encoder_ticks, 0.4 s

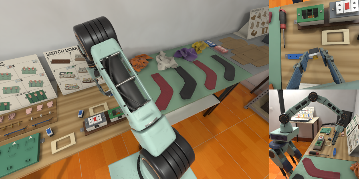R joints -16 51 -8 76 0 71 -3, 540 78 82, -28 -16 -95, -25 97 -9, 44. Torso joints 334. Base. Camera -9 105 687, 60 -25 -76, -38 -93 0
1861,2628,1960,2916,2050,2853,2013,44,334,0,0,2048

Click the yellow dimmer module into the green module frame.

1800,2467,1910,3226,2036,2371,2123,34,334,0,0,2048
